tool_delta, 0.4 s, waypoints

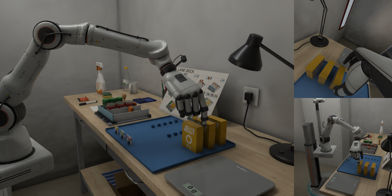R 174 287 871, 17 98 11, 51 1 -86, 68, tips 21 5 177, 21 127 178, 9 62 105, -14 57 93, -31 56 84. Base. Camera 423, 0 23 97, 100 2 0

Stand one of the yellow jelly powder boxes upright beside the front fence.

R492500531499501501499t500500500i500500500m500500499r500500499l500500500 B500500500
